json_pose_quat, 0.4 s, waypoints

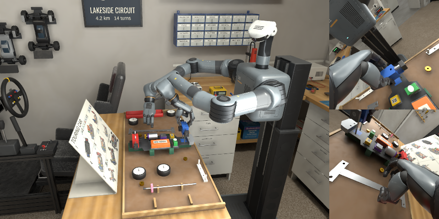R 612 -125 50, 0 0 -100, 20 98 0, 17, tips 17 23 108, 26 70 109, 6 44 75, -13 40 67. L 449 53 144, 1 1 -100, 100 3 1, 26, tips 17 -27 123, 26 -70 124, 6 -70 124, -13 -42 57. Base. Camera 670 1166 737, -10 -91 -41, -99 10 1
{"right": {"position": [0.612, -0.125, 0.050], "rotation": [0.002, 0.103, 0.995, 0.001], "gripper": 0.017, "thumb": [0.017, 0.023, 0.108], "index": [0.026, 0.070, 0.109], "middle": [0.006, 0.044, 0.075], "ring": [-0.013, 0.040, 0.067]}, "left": {"position": [0.449, 0.053, 0.144], "rotation": [0.001, 0.697, 0.717, 0.007], "gripper": 0.026, "thumb": [0.017, -0.027, 0.123], "index": [0.026, -0.070, 0.124], "middle": [0.006, -0.070, 0.124], "ring": [-0.013, -0.042, 0.057]}, "base": [0.000, 0.000, 0.000]}

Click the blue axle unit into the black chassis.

{"right": {"rotation": [-0.001, 0.110, 0.994, -0.001], "gripper": 0.018}, "left": {"position": [0.448, 0.053, 0.134], "rotation": [0.002, 0.693, 0.721, 0.002], "gripper": 0.012, "thumb": [0.019, -0.050, 0.115], "index": [0.025, -0.058, 0.122], "middle": [0.006, -0.059, 0.120]}}
